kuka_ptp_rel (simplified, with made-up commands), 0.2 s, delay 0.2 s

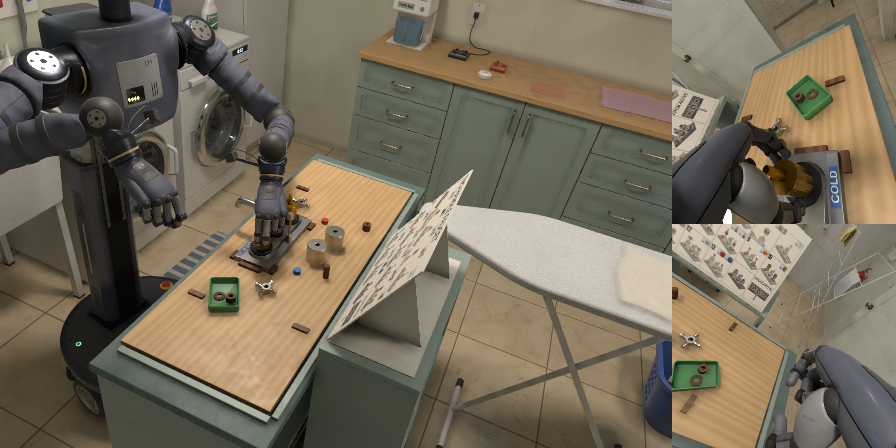R joints 63 68 -47 121 -115 83 -139, 507 -293 1124, 0 0 -100, 100 9 0, 21, tips 16 22 107, 17 71 108, 6 44 74, -10 40 66, -22 38 59. L joints 46 25 -56 101 48 -70 6, 521 8 935, 0 0 -100, -62 79 0, 50, tips 15 -14 124, 23 -79 125, 6 -79 125, -10 -40 64, -21 -39 59. Torso joints 761. Base. Camera 1193 -857 1774, -39 72 -58, 83 55 12

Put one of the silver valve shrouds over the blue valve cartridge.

R: GRIP(20.5)
L: PTP_REL {A1 1.63, A2 -0.06, A3 0.78, A4 1.23, A5 1.17, A6 -2.29, A7 0.85}
L: GRIP(65.8)
L: SET_thumb({thumb_x 0.0, thumb_y 7.4, thumb_z 0.0})
L: SET_index({index_x 0.0, index_y -8.0, index_z 0.0})
L: SET_middle({middle_x 0.5, middle_y -7.5, middle_z -0.5})
